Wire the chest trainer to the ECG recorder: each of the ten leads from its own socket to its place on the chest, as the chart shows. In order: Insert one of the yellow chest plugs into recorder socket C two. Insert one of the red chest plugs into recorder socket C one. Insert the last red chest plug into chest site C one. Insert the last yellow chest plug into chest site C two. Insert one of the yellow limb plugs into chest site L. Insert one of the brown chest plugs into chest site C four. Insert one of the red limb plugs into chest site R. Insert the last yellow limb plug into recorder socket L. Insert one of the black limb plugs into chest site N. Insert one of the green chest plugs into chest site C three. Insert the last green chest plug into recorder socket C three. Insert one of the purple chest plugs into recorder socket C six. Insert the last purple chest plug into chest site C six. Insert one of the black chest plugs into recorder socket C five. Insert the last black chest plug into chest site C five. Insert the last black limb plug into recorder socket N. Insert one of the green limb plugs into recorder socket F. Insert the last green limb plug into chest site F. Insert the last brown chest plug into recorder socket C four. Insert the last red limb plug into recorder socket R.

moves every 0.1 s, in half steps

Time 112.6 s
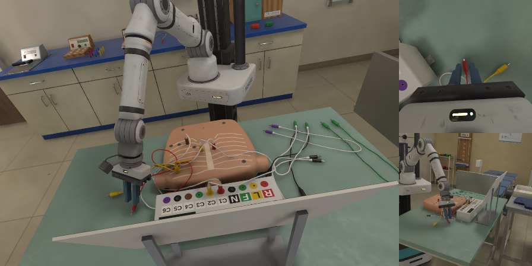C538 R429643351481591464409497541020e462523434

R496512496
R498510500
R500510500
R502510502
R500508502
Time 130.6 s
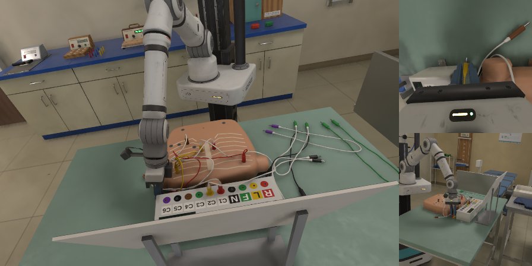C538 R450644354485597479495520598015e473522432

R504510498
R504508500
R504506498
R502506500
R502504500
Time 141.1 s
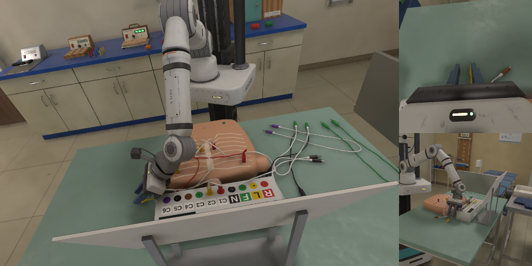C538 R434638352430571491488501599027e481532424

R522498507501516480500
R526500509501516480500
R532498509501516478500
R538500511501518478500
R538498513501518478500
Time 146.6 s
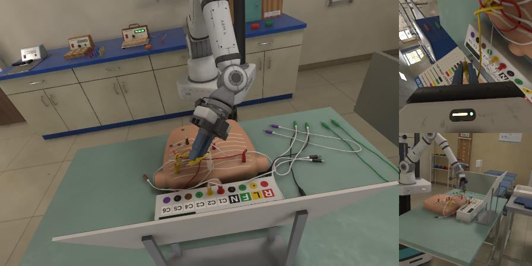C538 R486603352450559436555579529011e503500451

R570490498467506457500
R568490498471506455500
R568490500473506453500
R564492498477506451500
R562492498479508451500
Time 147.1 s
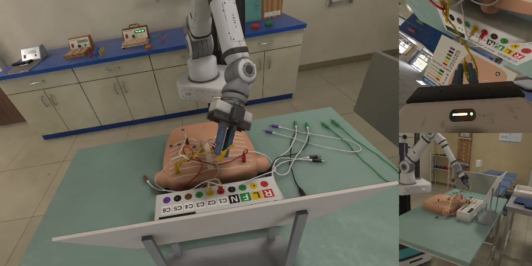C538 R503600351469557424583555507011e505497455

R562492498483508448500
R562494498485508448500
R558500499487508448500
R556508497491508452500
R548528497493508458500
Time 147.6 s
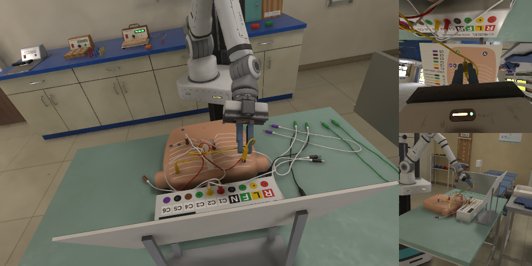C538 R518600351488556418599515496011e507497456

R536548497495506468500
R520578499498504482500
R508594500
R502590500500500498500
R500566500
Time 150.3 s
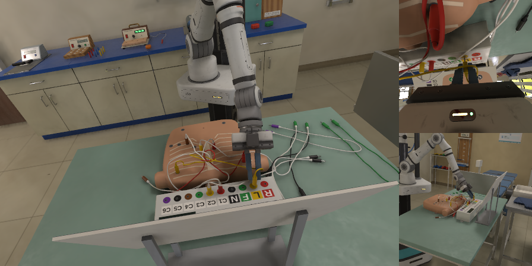C538 R523626350495566425600499493011e511509443

R500500500
hold
hold
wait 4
R500504502
R500506502
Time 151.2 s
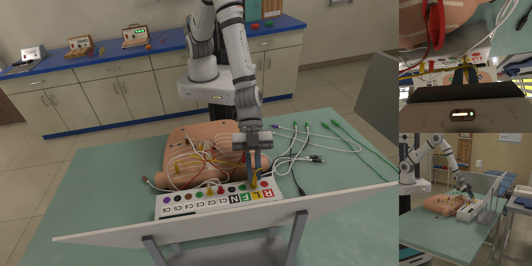C538 R523626350495566425600499493011e511509443

hold
R500508500
hold
R500508502
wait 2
R502508500
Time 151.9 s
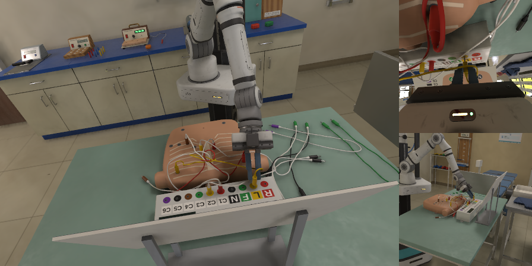C538 R523626350495565424600500493011e511510442

hold
R500508498
R498508498
hold
R498506500
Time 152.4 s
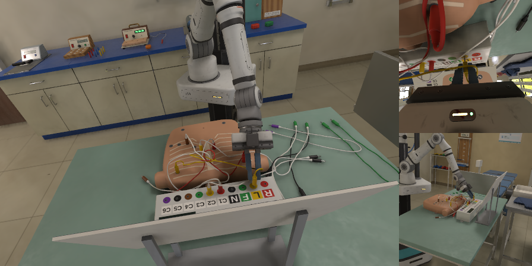C538 R523626350495566425600499493011e511510442

R498508500
R498508502
hold
R500508504
hold
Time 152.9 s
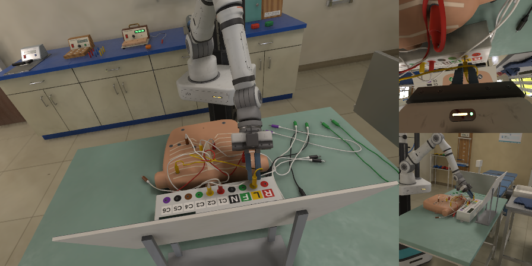C538 R523626350495565424600499493011e511510443

R502508504
R504508504
R506508502
hold
R506508500
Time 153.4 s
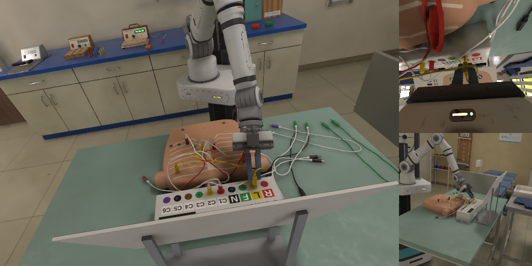C538 R523626350494565424600500492011e512510443

R506508498
R504508496
R504508494
R500508494
R498508494
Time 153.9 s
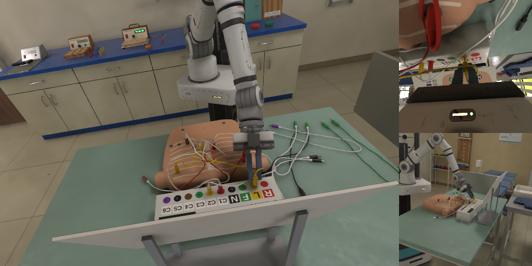C538 R524626350494566425600500492011e512510442

R496506494
R494508496
R492508498
R492508502
R492508504
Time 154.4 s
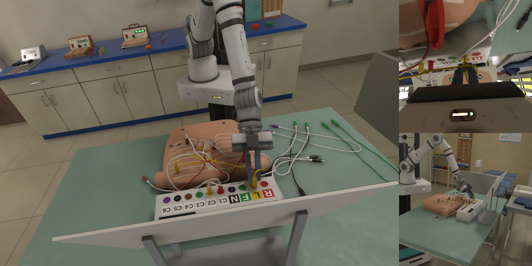C538 R523626349495566425600499493011e511510442

R492508506
R494508508
R496508508
R500508508
R502508508
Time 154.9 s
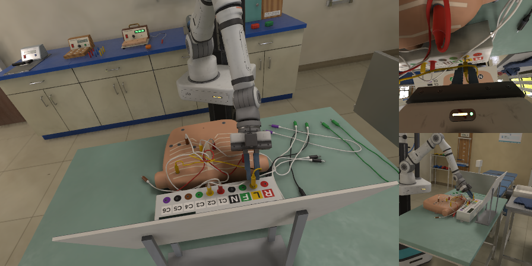C538 R522626350495565424600499493011e511509442

R500508506
R498508502
R498508500
hold
hold
hold
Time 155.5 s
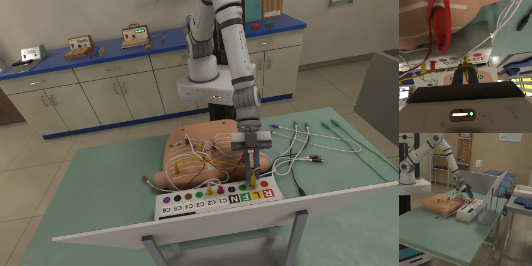C538 R522626350495565425600499493011e511509443

R502508500
R504508502
R506508502
R508508502
R510508502
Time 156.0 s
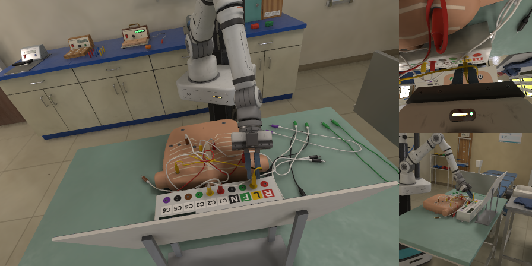C538 R523626350494565424600500492011e511509443

R512508500
hold
R508508498
hold
R504508496
R504508494
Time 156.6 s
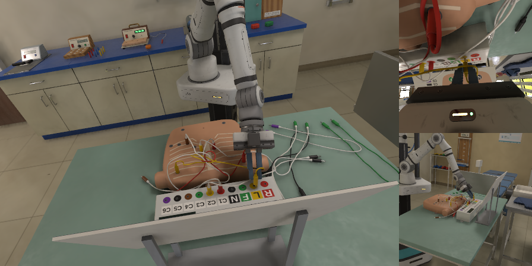C538 R524626350494566425600500492011e512510443

R504508492
R500506492502500500500
R498508494
R496508494
R494508494
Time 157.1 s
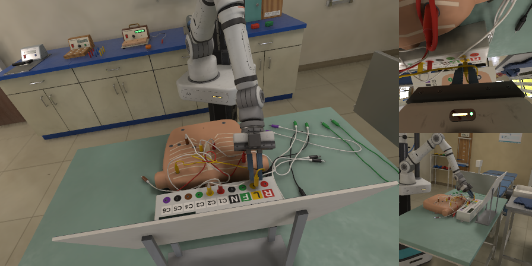C538 R524626349495566425600500493011e512510442

R492508494
R492508496
R492508498
R492508500
R492508502
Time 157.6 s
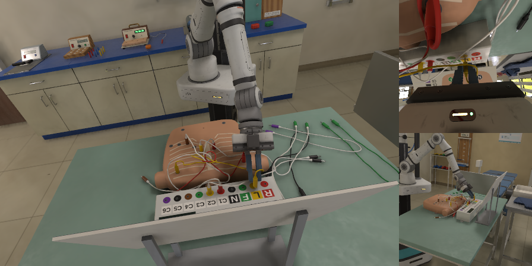C538 R523626349495566425600500493011e511510442

R492508504
R492508504
R492510506
R494508506
R496508508
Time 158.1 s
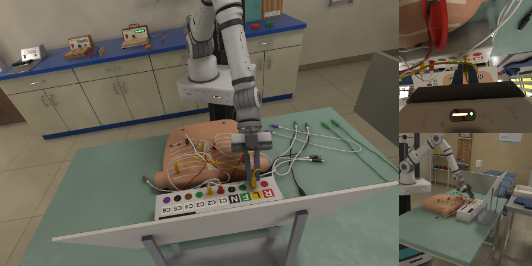C538 R522626349495565424600499493011e511510442

R496510502
R498508500
R498508498504498500500
hold
R500508500
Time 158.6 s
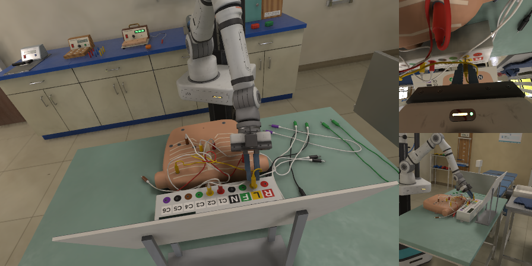C538 R522626349496566425600499494011e510510442

hold
R500508502
R500508504
R502508506
R502508508
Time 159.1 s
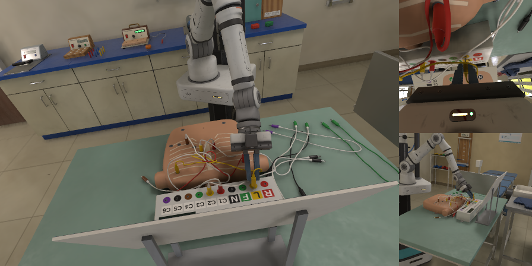C538 R522626350495566425600500493011e511510442

hold
R500508500
R498508500502500500500
hold
hold
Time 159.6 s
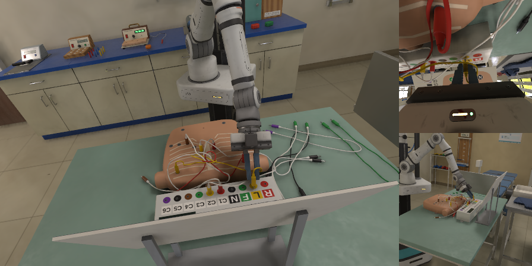C538 R522626350495565424600500493011e511510442

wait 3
R500508500
hold
R500508502
R502508502
R504508504
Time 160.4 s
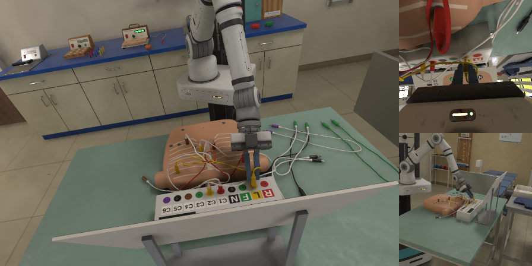C538 R522626350495565424600500493011e511510442

R506508504
R508508506
R508508504
R508508502
R506508500
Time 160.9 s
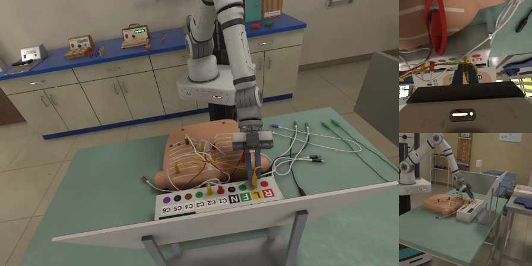C538 R523626351494565424600500493011e512510443

R506508498
R506508498
R506508496
R506508494
hold
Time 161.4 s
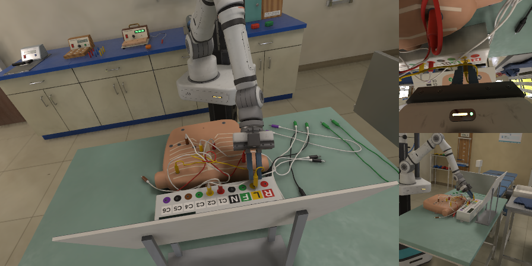C538 R524626350494566425600500493011e512510442

R502508492
R500508492
R498508492
R496508494
R494508496
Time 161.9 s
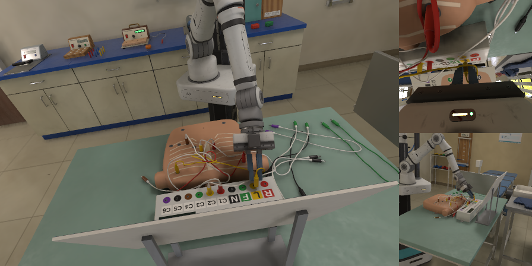C538 R524626349495566425600500494011e512510442

R492508498
R490508500
R490508502
R492508504
R496508506
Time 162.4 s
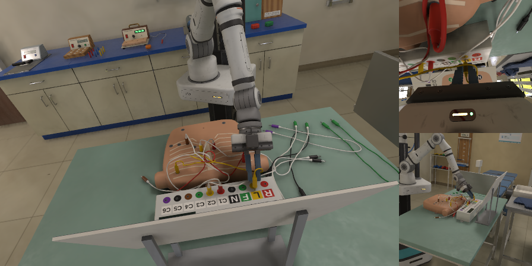C538 R523626349496565424600499494011e511510442

R498508508504504502500
R496508502
R496508498
R496508498502500500500
R498510498
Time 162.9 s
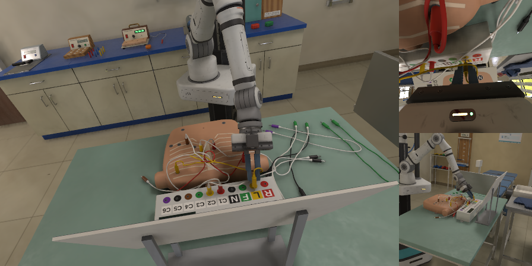C538 R523626350494566425600500493011e511510442

hold
R500508500502498500500
hold
hold
hold
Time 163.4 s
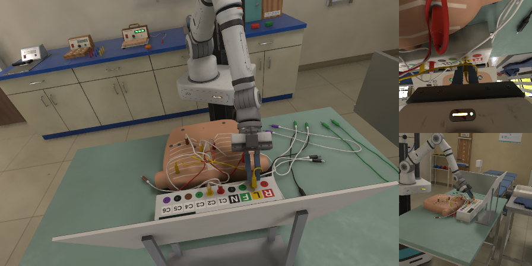C538 R523626350495565425600500494011e511510442

R502510500
R504510500502498500500
R504508502502494500500
R506508502504492500500
R506508500
R506508500504500498500
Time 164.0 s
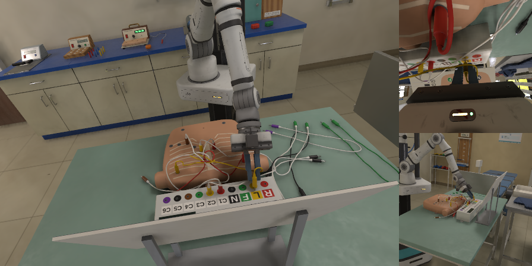C538 R523626350497565424600501497011e511510442

R506508500502502498500
R508508500
R506508500
hold
R502508498
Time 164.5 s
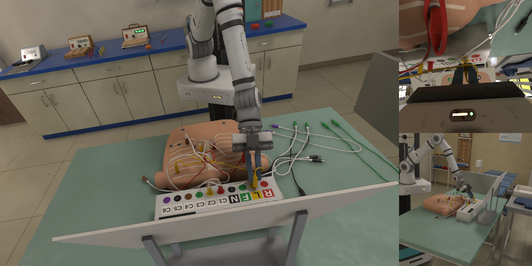C538 R523626350496565424600500495011e511510442

hold
R500508500
R500508498504502500500
R498508498504504500500
R498508498502500500500
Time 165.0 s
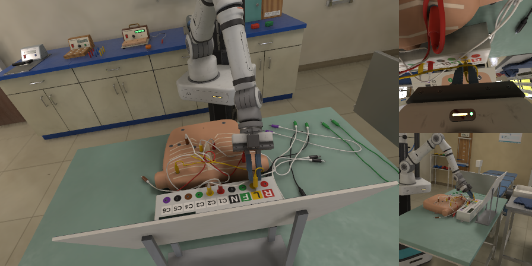C538 R523626350495566425600500494011e511510442

R496508500502494500500
R496508500502494500500
R496508500502500500500
R496508502502506500500
R496508504502508500500
